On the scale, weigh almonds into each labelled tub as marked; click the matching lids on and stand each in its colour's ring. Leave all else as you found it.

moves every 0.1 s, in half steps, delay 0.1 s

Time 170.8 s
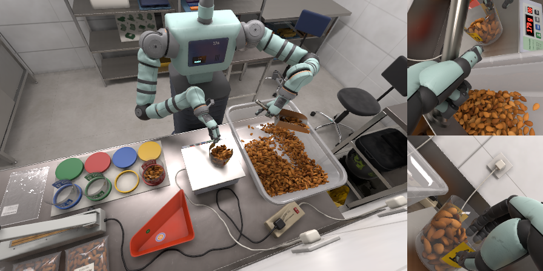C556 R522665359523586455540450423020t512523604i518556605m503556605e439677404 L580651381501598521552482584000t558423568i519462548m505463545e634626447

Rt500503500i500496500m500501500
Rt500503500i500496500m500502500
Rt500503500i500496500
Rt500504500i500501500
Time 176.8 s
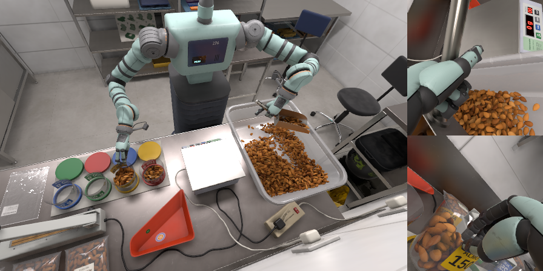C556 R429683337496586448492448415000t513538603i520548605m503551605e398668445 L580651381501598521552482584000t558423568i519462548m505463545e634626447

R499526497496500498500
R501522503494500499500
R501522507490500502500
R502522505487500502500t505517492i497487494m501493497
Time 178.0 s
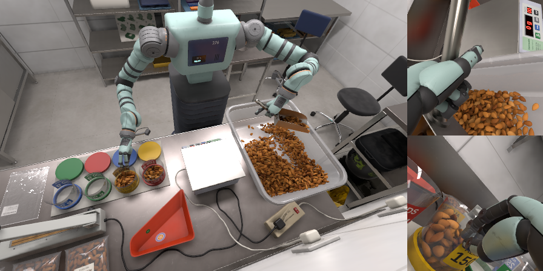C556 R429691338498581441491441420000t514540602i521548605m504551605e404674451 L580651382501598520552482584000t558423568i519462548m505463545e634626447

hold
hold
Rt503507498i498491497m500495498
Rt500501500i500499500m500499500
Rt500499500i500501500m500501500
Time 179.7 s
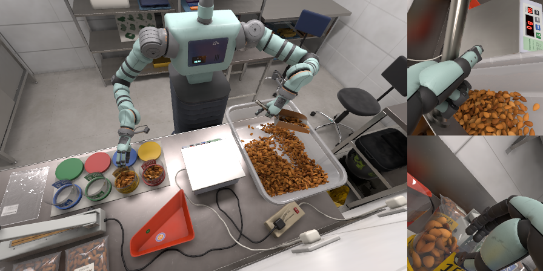C556 R429685337498582442490442419025t513520604i518558606m504558605e401671448 L580651381501598521552482584000t558423568i519462548m505463545e634626447

R478474486511522497500
R471490482516530495500
R469496481516532495500
R469494481516532495500
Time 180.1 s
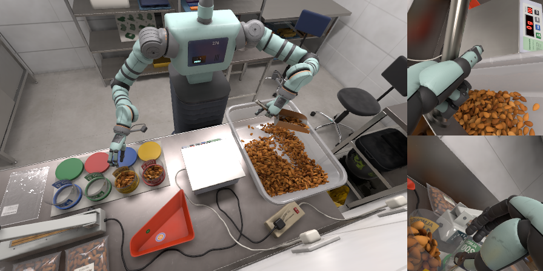C556 R424679334492586450475450417025t513521604i518558606m504558605e403673441 L580651381501598521552482584000t558423568i519462548m505463545e634626447

R469494481516532495500
R467494480516532495500e534510441
R469496481518532496500e535504439
R468496483518532496500
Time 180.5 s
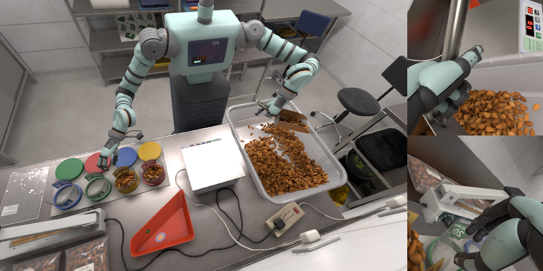C556 R417679330485592464454461420025t513521604i518558606m504558605e411676429 L580651381501598521552482584000t558423568i519462548m505463545e634626447

R467494480516532495500
R474494486514526496500
R489496494
hold
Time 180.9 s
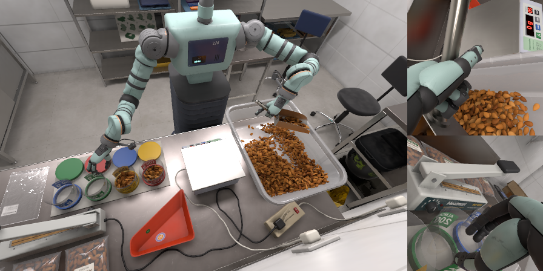C556 R410678326483596480436473428025t513521604i518558606m504558605e419676417 L580651381501598521552482584000t558423568i519462548m505463545e634626447

R498496504
hold
R499506502
R499528502
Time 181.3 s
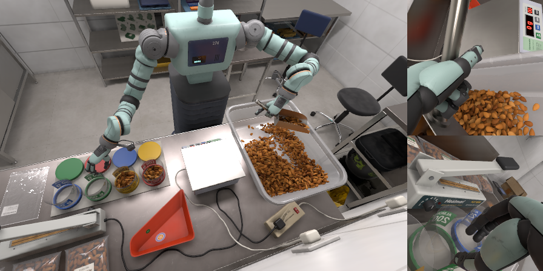C556 R410678326482596480435474429025t513521604i518558606m504558605e419676417 L580651382501598521552482584000t558423568i519462548m505463545e634626447

R498542504500502500500
R499546506
R499538506e490502515
Re492498507
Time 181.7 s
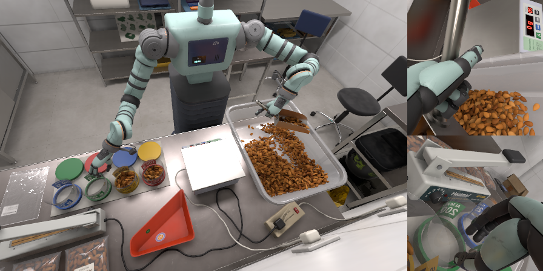C556 R410685326482596481434474429025t513521604i518558606m504558605e419677420 L580651381501598521552482584000t558423568i519462548m505463545e634626447

hold
R499496502
hold
Rt500506500i500494500m500495500 L484496517501502503500
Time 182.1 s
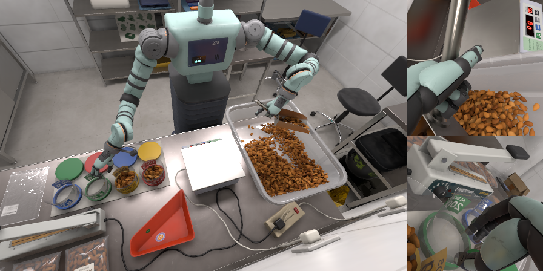C556 R409689327482596481434474429025t513521604i518558606m504558605e418677421 L580651381501598521552482584000t558423568i519462548m505463545e634626447

L452498547502510508500
Ri500494500m500495500 L428498571505514512500
Rt500504500i500494500m500495500 L422498578506516514500
Rt500504500i500494500m500495500 L422500578506516514500e496522500
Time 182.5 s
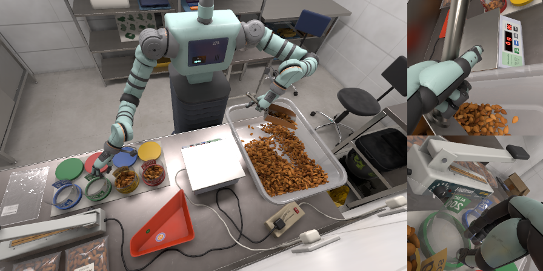C556 R409689327482596481434474429014t513526604i518552606m504553605e417677421 L569651392496597523559483579000t558423568i519462548m505463545e635627449

Ri500494500m500495500 L424502575506516514500
Rt500504500i500493500m500495500 L435512567508516518500
Rt500504500m500495500 L457528552511514522500
Rt499504500i500496499m500495500 L482548534512512524500
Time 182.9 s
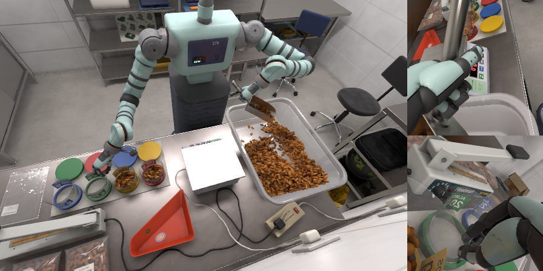C556 R409689327482596481434474429004t513530604i518545606m504547606e418677421 L553654407487595529570488570000t558423568i519462548m505463545e634632449

Rt499504500m500495500 L507566517513512527500
Rt500507498i499494498m500498499 L520576509513510527500e484580560
Rt502515494i498489496m500497497 L523578503514508525500
R501488503t503521490i498484493m500495496 L521572500510506519500
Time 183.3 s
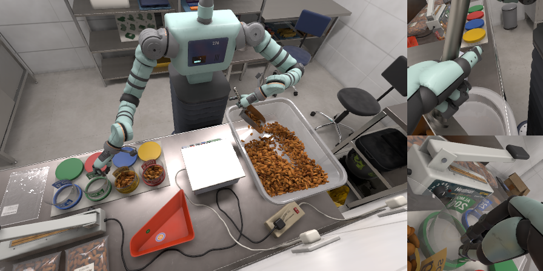C556 R409689327482596481434474429000t513531605i518544606m504544606e418677421 L554667411473588539576495564000t558423568i519462548m505463545e631647459

R499468502m500494496 L518560496507504513500
R499442502t503521491i499483493m500492497 L519550494
R499418502 L520544492
R502402501e514484453 L524540488495500493500
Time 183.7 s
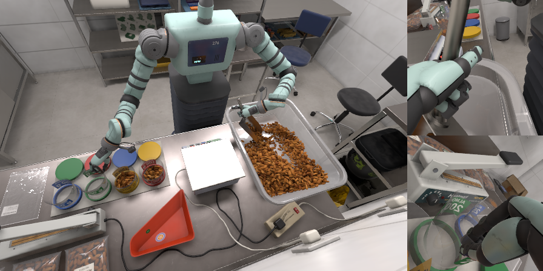C556 R409681327482596481434474429000t512533604i517542605m503544605e419677419 L558683409465582546579500561000t558423568i519462548m505463545e628656466

R504396502e516480445 L535536480489500483500
R512404507500496500500i498487493m501494496e524482447 L546534473485500476500
R532426512500490500500e530492461 L552532471485500476500
R559454518500482500500e536502479 L552530471485500476500
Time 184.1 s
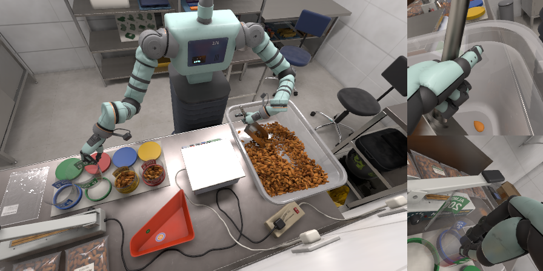C556 R411660327483597480436474428000t512532604i518541605m503544605e423674408 L567692404475589539579495562000t558423568i519462548m505463545e627657466

R583478526500474500500e540514497 L552528471486500479500
R597492531500470500500e541520508 L553526469488500480500
R601498531500468500500e542520511 L553524469488500480500
R601500531502468501500e543518509 L553522469489500483500
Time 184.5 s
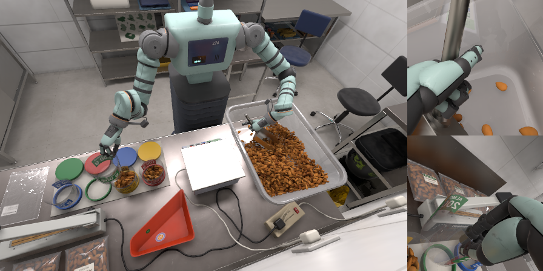C556 R430656333487596477451473417000t513533604i519541605m504544605e431676407 L579699397489594531577488562000t558423568i519462548m505463545e627657465

R599500530502468501500e544516507 L554522470490500485500
R601498531501468498500e544514507 L555518468491500486500
R601498531501468498500 L557510465492500489500
R601500531501468498500t504522490 L559502466
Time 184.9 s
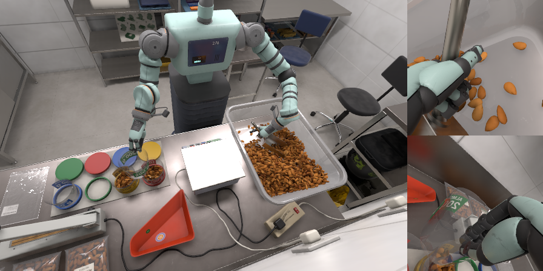C556 R449656338491596475470473408000t513533604i519541605m504544605e440680408 L590703391498597526576485563000t558423568i519462548m505463545e626657463

R602500530501468498500 L559498466
R602498530501468498500e525502500 L554496467497498494500m500498498
R601498531501468498500e506498492 L540494476491498486500
R601500531501466498500e515498492 L526492485487500477500
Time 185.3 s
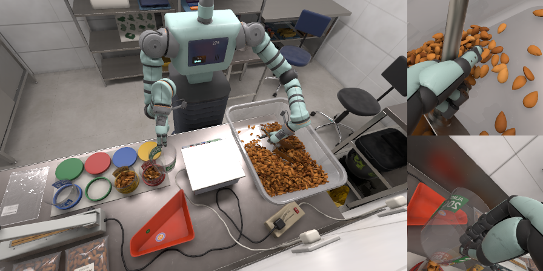C556 R475656345498596474496474404000t513533604i519542605m504544605e449681409 L604704382502597523575483563000t558423568i519462548m505463546e626655458

R601500531501466498500e518496487 L516490491483500473500
R601498531501468498500e509488480 L512488495480498469500
R598498532501468498500e513488480 L511486497480498469500
R598498532501468498500e522488480 L505474498481500472500
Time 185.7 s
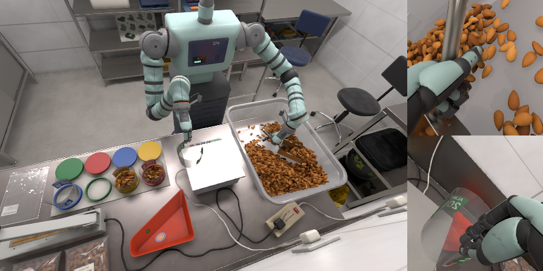C556 R494656351504596474516474405000t513533604i519542605m504544605e452680406 L608704380519597513572477565000t558423568i519462548m505462546e627655459

R599500530501468498500e520484475 L495450502484500475500
R590506527501470498500e511484474 L487432507484500475500
R571516524501476498500e500490484 L484426509485500474500
R545520517501484498500e493496492 L484426509485500474500e512480499
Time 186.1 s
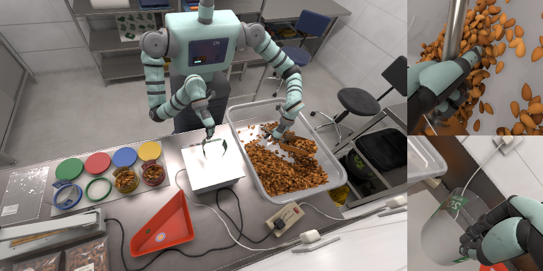C556 R518657358510596476540474412000t513533604i519542605m504544605e457676402 L608693380540592500566471569000t558423568i519462548m505463546e630652462

R519510508501492498500e490498497 L485432508485500474500e508484498
R503502504e494500499 L487452507487500477500
Re496500500 L493474505493500487500
L496492503497500496500
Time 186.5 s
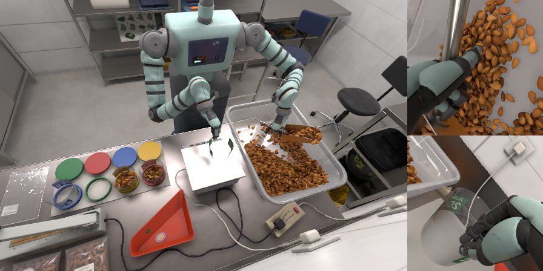C556 R522659359511597476544474414000t513533604i519542605m504544605e456676401 L606681381555583491561468572000t558423568i519462548m505463545e632648463

R497498501499500497500
hold
Rt505522490i497485493m500492496
hold
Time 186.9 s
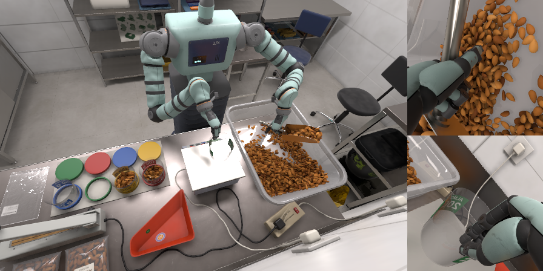C556 R522660359512596476544473414000t513533604i519542605m504544605e455676401 L606681381555583491561468572000t558423568i519462548m505463546e632648463

hold
L495494502
L493494501
hold
